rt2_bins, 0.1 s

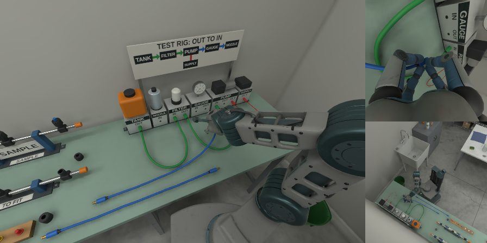R 500 -37 92, 62 -15 -77, 39 -79 47, 12, tips 0 -20 155, 10 0 151, 0 10 151, -19 0 156. Base. Head -4 47. Camera 19 158 635, 68 -5 -73, -7 -100 0

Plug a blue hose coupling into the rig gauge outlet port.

0 140 126 129 129 129 150 255 128 128 128 128 128 128 128 128 128 128 128 128 128 128 128 128 128
